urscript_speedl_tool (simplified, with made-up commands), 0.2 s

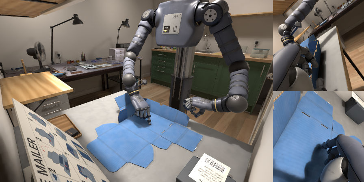R 35 427 631, 0 100 0, 61 0 -79, 72, tips 15 -13 123, 15 105 124, 6 43 75, -10 40 66, -22 39 60. L 277 382 625, -39 86 32, 69 50 -51, 13, tips 17 -27 106, 17 -67 108, 6 -43 74, -10 -40 66, -22 -39 59. Base. Camera 440, 0 39 92, 100 0 0

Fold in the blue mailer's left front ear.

right: speedl(in_tool([0.001, 0.000, 0.026, 0.00, 0.00, 0.00]), a=5)
right: rq_move(69)
right: set_thumb([0.000, 0.000, 0.000])
right: set_index([0.000, 0.000, 0.000])
right: set_middle([0.000, 0.000, 0.000])
right: set_ring([0.000, 0.000, 0.000])
right: set_little([0.000, 0.000, 0.000])
left: speedl(in_tool([0.000, 0.000, 0.000, 0.00, 0.00, 0.00]), a=5)
left: rq_move(220)
left: set_thumb([0.000, 0.000, 0.000])
left: set_index([0.000, 0.000, 0.000])
left: set_middle([0.000, 0.000, 0.000])
left: set_ring([0.000, 0.000, 0.000])
left: set_little([0.000, 0.000, 0.000])
set_base([0.000, 0.000, 0.00])
